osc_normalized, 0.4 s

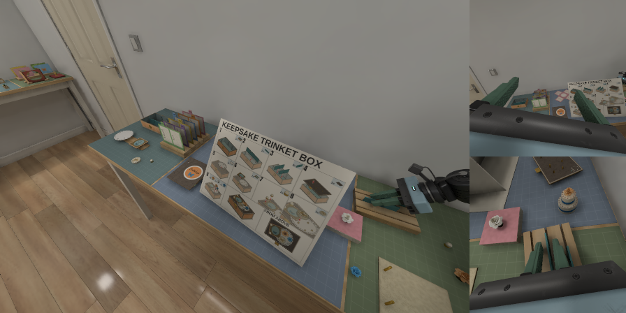R 547 -482 43, 27 63 -73, 92 -40 0, 20. L 338 432 551, 87 -48 -7, -47 -79 -39, 110. Base. Head 2 41. Camera 184 3 549, 75 3 -66, 4 -100 0

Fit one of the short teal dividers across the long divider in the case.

[0.000, 0.000, 0.002, 0.000, 0.000, 0.000, 1.00, 0.000, 0.000, 0.000, 0.000, 0.000, 0.000, -1.00, 0.000, 0.000, 0.000, 0.000, 0.000]
